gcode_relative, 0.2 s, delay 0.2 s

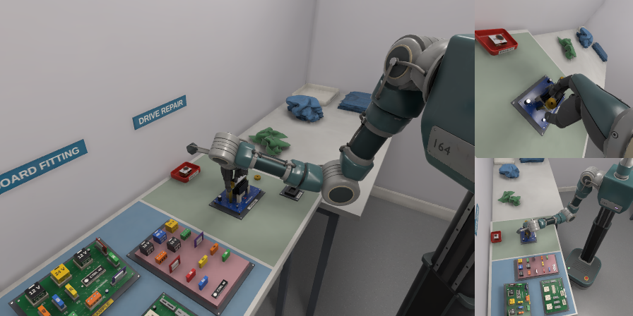R 374 -447 101, -1 -1 -100, -49 -87 1, 38, tips 13 20 124, 24 73 126, 6 74 125, -10 41 62, -22 39 56. Base. Camera 542 304 681, -21 -82 -53, -97 24 1

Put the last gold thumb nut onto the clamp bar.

G91 G1 X-1.5 Y-1.2 Z10.9 A0.0 B0.0 C0.8 S38.4
M100 (ring) 0.0 -0.1 1.2
M100 (little) 0.0 0.3 0.9
